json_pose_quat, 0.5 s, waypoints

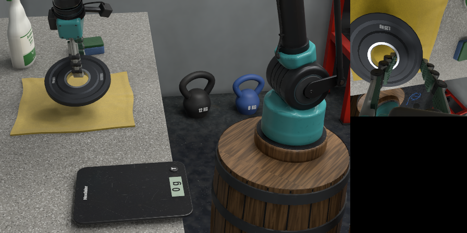R 595 365 118, 23 -27 -94, 63 -70 35, 53. Camera -342 1142 684, 54 -66 -52, -78 -63 -1
{"arm": {"position": [0.595, 0.365, 0.118], "rotation": [0.169, 0.919, 0.352, 0.062], "gripper": 0.053}}

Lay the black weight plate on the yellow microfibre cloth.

{"arm": {"position": [0.639, 0.338, 0.060], "rotation": [0.134, 0.924, 0.354, 0.052], "gripper": 0.044}}
